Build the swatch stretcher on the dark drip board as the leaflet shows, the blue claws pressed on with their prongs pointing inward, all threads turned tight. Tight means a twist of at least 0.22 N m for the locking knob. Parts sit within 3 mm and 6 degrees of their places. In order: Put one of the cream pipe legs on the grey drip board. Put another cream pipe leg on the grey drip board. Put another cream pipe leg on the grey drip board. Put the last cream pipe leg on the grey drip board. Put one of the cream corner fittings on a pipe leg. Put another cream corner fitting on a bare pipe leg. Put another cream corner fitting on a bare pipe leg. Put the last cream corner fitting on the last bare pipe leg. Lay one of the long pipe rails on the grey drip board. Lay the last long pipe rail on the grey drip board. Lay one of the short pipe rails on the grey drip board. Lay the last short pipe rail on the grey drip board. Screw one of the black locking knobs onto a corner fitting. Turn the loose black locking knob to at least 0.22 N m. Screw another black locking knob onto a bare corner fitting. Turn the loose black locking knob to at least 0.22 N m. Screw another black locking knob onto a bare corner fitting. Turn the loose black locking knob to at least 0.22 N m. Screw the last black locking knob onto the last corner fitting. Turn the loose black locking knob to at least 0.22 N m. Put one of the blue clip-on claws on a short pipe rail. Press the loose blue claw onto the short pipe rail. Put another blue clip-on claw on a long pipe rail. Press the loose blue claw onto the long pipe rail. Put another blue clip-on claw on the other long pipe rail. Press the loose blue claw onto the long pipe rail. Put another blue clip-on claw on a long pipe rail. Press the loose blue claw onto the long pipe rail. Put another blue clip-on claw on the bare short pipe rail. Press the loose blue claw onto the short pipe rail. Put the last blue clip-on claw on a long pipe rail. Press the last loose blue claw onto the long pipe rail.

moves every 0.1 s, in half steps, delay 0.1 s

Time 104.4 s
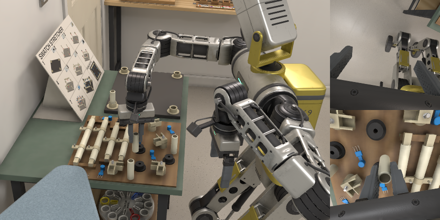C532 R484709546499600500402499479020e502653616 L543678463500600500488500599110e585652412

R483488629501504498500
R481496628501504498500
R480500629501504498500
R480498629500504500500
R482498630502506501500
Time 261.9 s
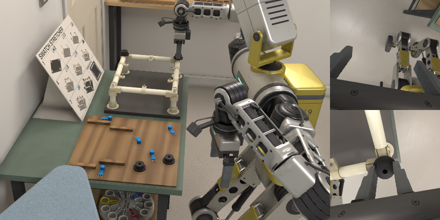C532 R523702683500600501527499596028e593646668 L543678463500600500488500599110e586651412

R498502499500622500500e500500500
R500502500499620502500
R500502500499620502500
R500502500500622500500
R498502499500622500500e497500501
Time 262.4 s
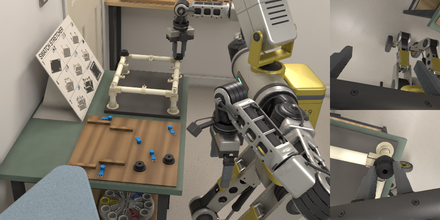C532 R523702683501600500600499507028e593644668 L543678463500600500488500599110e586651412

R498502499500620500500
R500502500500620500500
R500502500500622500500
R500502500500622500500e500498500
R500502500500612500500
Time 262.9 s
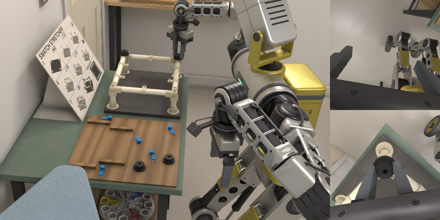C532 R523702683500600500551500414028e593643668 L543678463500600500488500599110e586651412

R500502500500572500500
hold
hold
R499502502500500500500
R500502500500492500510
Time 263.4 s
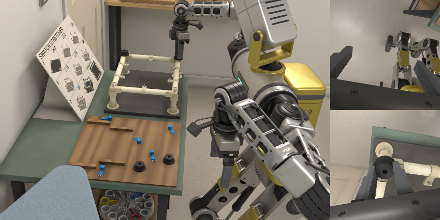C532 R523702683500600500531500405028e593642668 L543678463500600500488500599110e586651412

R500502500500452500508
R500502500500406500500e502508501
R499500502500384500500
R500498500500380500500
R500498500500378500500e500504500
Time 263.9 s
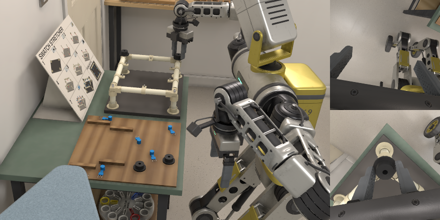C532 R523702683501600500594499466036e593643668 L543678463500600500488500599110e586651412

R500500500500378500500
R500500500500380500500e502510501
R500500500500380500500
R498500499499378502500
R500500500500378500500e502508501
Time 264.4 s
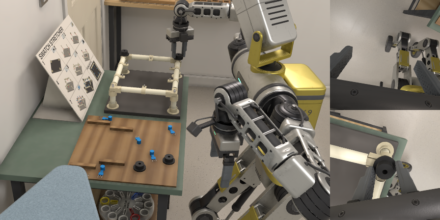C532 R523702683500600500579500561036e593645668 L543678463500600500488500599110e585652412

R502500501500380500500
R500500500500380500500
R500500500500380500500
R500500500500378500500e499510502
R500500500500378500500
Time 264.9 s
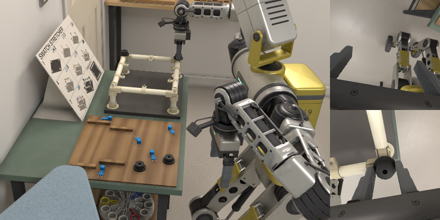C532 R523702683500600500470500595036e593646668 L543678463500600500488500599110e586651412

R498500499500380500500
R500500500500380500500
R500500500500378500500e497506501
R502500501500378500500
R500500500500380500500
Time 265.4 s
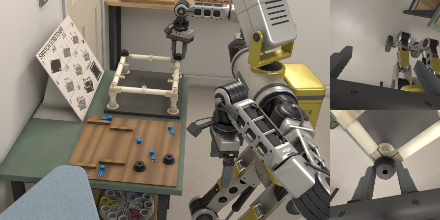C532 R523702683500600500403500526036e594647668 L543678463500600500488500599110e585652412

R500500500501380498500e499506502
R500500500501380498500
R500500500498378499500
R500500500498386499500e497504501
R500500500500428500500
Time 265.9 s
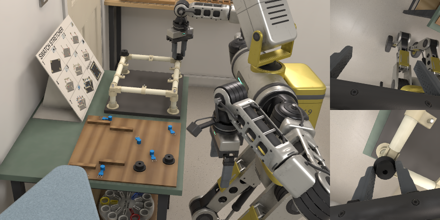C532 R523702683500600500433500426036e593648668 L543678463500600500488500599110e586651412

R500500500500482500464
R500500500500546500500
R499500502500594500500e500498500
R500500500500616500500
R500500500500620500500e500500500
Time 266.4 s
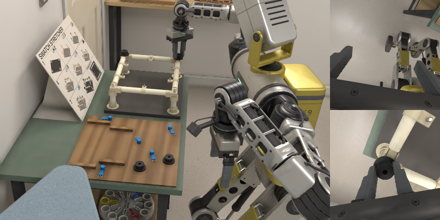C532 R523702683500600500407500463028e593648668 L543678463500600500488500599110e585652412

R500500500502622501500
R500500500500622500500
R500500500500622500500e500498500
R500500500500622500500
R500500500500620500500
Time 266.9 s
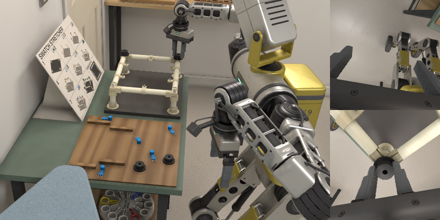C532 R523702683500600500434500575028e593647668 L543678463500600500488500599110e585651412

R500500500500620500500e500498500
R500500500500622500500
R500500500500622500500
R500500500500622500500e500498500
R500500500500620500500
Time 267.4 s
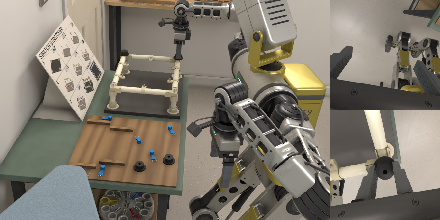C532 R523702683500600500538500592028e593646668 L543678463500600500488500599110e586651412

R500500500500620500500
R501500498500622500500e498494499
R501500498500622500500
R500500500500620500500e500498500
R500502500500620500500
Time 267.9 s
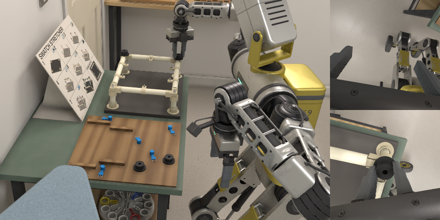C532 R523702683500600500598500518028e593644668 L543678463500600500488500599110e585651412

R500502500500622500500
R500500500500622500500e498494499
R500500500500622500500
R500500500500622500500e500500500
R500500500500612500500
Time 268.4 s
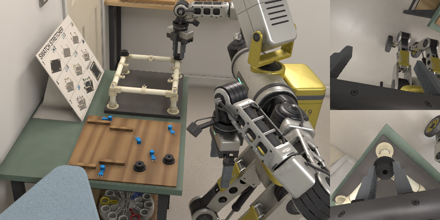C532 R523703683501600500559500419028e593643668 L543678463500600500488500599110e586651412

R500500500500572500500
hold
hold
hold
R500500500500450500510
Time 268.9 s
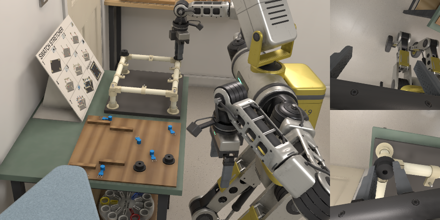C532 R523703683501600500531500405028e593642668 L543678463500600500488500599110e586651412

R500500500500402500508e502508501
R498500499500382500500
R498500499499380502500
R500500500500378500500e502508501
R502500501500378500500
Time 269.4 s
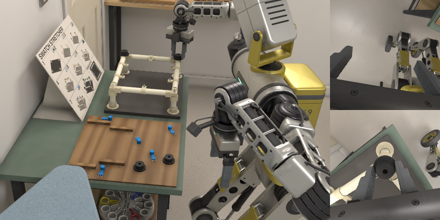C532 R523703683500600500597500476036e593644668 L543678463500600500488500599110e586651412

R500500500500378500500
R500502500500380500500e500504500
R500500500500380500500
R500500500500380500500e499510502
R500500500500378500500
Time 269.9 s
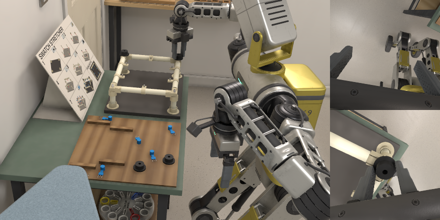C532 R523703683500600500564500576036e593645668 L543678463500600500488500599110e585652412

R500500500500378500500
R500500500500380500500e500504500
R500500500500380500500
R500500500500378500500
R500500500500378500500e499508502
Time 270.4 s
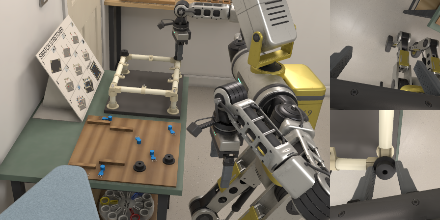C532 R523703683500600500459500591036e593646668 L543678463500600500488500599110e585652412

R500500500500380500500
R500500500500380500500
R500500500501378498500e499508502
R500500500500378500500
R500500500498380499500
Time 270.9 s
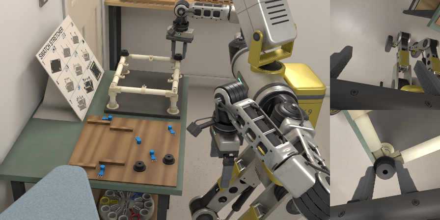C532 R523703683500600500400500493036e593648668 L543678463500600500488500599110e586651412

R502500501499380497500
R498500499500378500500e500506500
R500500500500388500500
R500500500500430500500
R500500500500482500464
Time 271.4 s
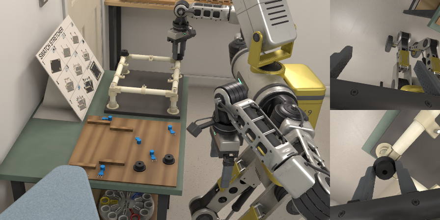C532 R523703683500600500440500420036e593648668 L543678463500600500488500599110e585652412

R500500500500544500500
R500500500500594500500e500500500
R500500500500616500500
R500500500500620500500
R500500500500622500500e500498500
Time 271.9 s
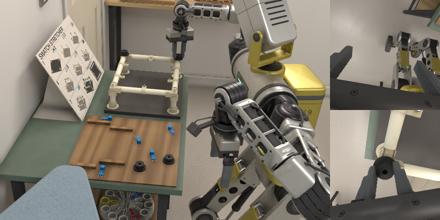C532 R523703683500600500401500484028e593647668 L543678463500600500488500599110e585652412

R500500500500622500500
R500500500500622500500
R500500500500622500500e503498499
R500500500500620500500
R500500500500620500500
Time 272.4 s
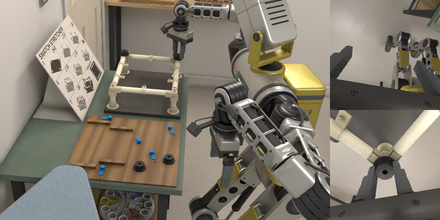C532 R523703683501600500452500588028e593647668 L543678463500600500488500599110e586651412

R500500500500622500500e503500499
R500500500502622501500
R500500500500620500500
R501500498500620500500e500498500
R500500500500622500500
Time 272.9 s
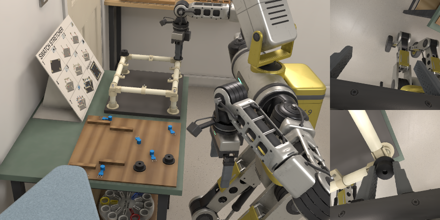C532 R523703683500600500548500588028e593646668 L543678463500600500488500599110e586651412

R500500500500622500500
R500500500500622500500
R500500500500620500500e500500500
R500500500500620500500
R500500500500622500500
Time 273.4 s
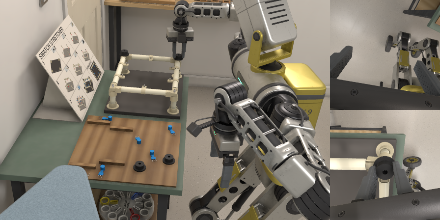C532 R523703683500600500599500485028e593644668 L543678463500600500488500599110e586651412

R500500500500622500500
R500500500500620500500e498494499
R500500500500620500500
R500500500500614500500e500500500
R500500500500572500500
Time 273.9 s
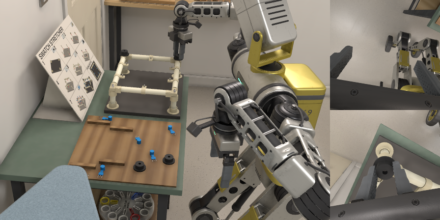C532 R523703683500600500542500409028e593643668 L543678463500600500488500599110e586651412

R500500500500528500500
hold
hold
R500500500500450500510
R500500500500400500508
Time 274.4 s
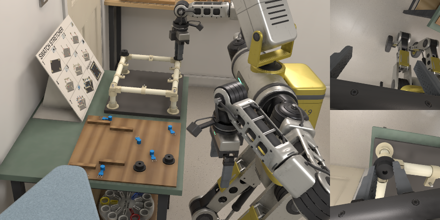C532 R523703683500600500543500410038e593643668 L543678463500600500488500599110e586651412

R500500500500380500500e499510502
R500500500500380500500
R500500500500380500500
R500500500500378500500
R500500500500378500500e502508501
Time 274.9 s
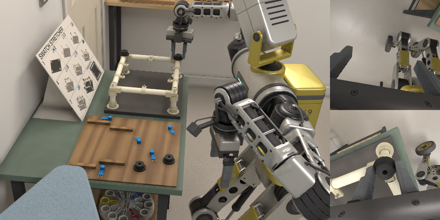C532 R523703683500600500600500510036e593644668 L543678463500600500488500599110e586651412

R500500500500380500500
R498500499500380500500
R500500500500378500500e502510501
R500500500500378500500
R500500500500380500500
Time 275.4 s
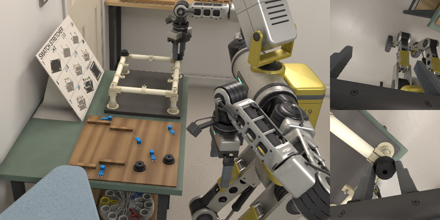C532 R523703683500600500545500589036e593646668 L543678463500600500488500599110e586651412

R500500500500380500500
R500500500500378500500e502510501
R500500500500378500500
R500500500500380500500
R500500500500380500500
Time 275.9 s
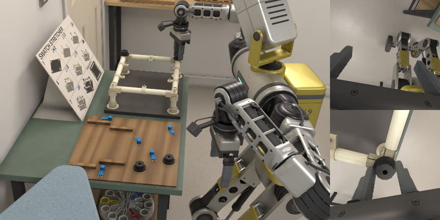C532 R523703683500600500440500580036e593647668 L543678463500600500488500599110e586651412

R500500500498380499500e500504500
R500500500498378499500
R500500500500378500500e502510501
R500500500500380500500
R500500500500380500500
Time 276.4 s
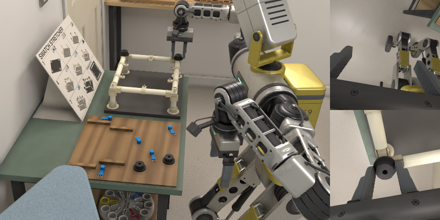C532 R523703683500600500402500482036e593648668 L543678463500600500488500599110e586651412

R500500500500378500500e500504500
R500500500500386500500
R500500500500428500500
R500500500500482500464
R500500500500542500500
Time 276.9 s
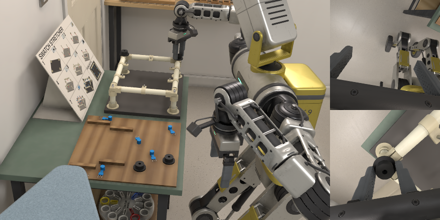C532 R522703683500600500437500422028e593648668 L543678463500600500488500599110e586651412

R500500500500588500500e500500500
R500500500500610500500
R500500500500612500500
R500500500500612500500e500498500
R500500500500614500500
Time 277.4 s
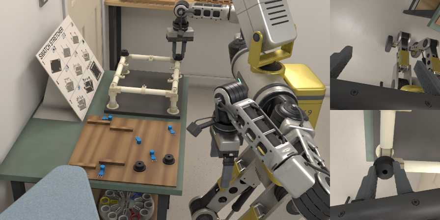C532 R523703683500600500401500510028e593647668 L543678463500600500488500599110e585651412

R500502500500614500500
R501502498500612500500e500500500
R501500498500612500500
R500500500500612500500
R500502500499614502500e500500500
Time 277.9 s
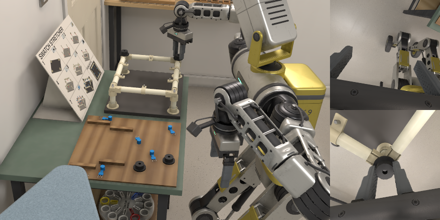C532 R523703683500600501449500586028e593646668 L543678463500600500488500599110e586651412

R500502500499614502500
R500500500500612500500
R500500500500612500500
R500502500500612500500e500500500
R500500500499614502500
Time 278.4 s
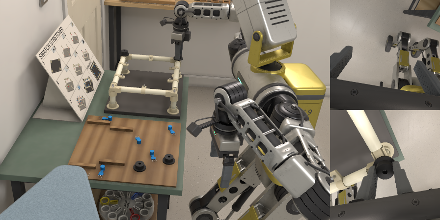C532 R523703683500600500557499582028e593646668 L543678463500600500488500599110e586651412

R498500499500614500500
R500500500500612500500
R500500500500612500500e500500500
R500502500500612500500
R500500500500600500500
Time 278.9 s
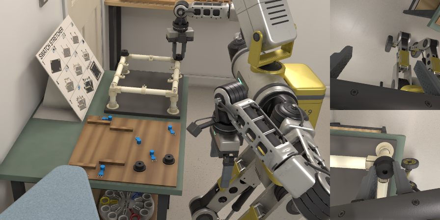C532 R523703683501600500600499504028e593645668 L543678463500600500488500599110e586651412

R500500500502588501500
R500500500502584501500e503500499
R500500500502582501500
R500500500500582500500
R500500500500584500500
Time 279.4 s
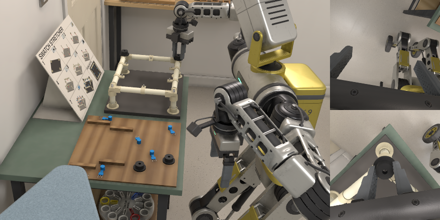C532 R523703683501600500576500434028e593643668 L543678463500600500488500599110e586651412

R499500502500586500500
R500500500500580500500e500500500
R500500500500550500500
R500500500500520500500
hold
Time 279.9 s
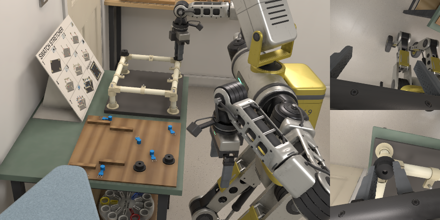C532 R523703683501600500533500406028e593643668 L543678463500600500488500599110e586651412

hold
R500500500499458502510
R500500500499416502508
R500500500500398500500e502508501
R500500500500398500500
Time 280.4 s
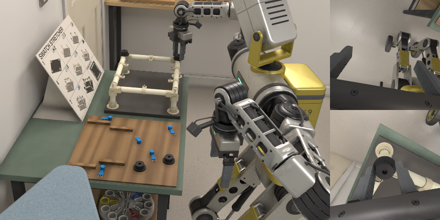C532 R523703683500600500573500432036e593643668 L543678463500600500488500599110e586651412

R498500499500396500500
R500502500500402500500
R500500500500438500500e502508501
R500500500500484500464
R500500500500530500500
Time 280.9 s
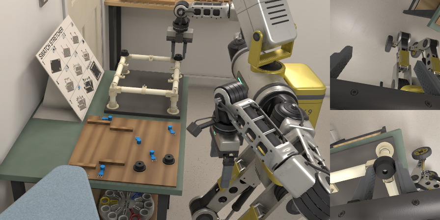C532 R523703683500600500599500487029e593645668 L543678463500600500488500599110e586651412

R500500500500558500500
R500500500500546500500
R500500500500520500500
hold
hold
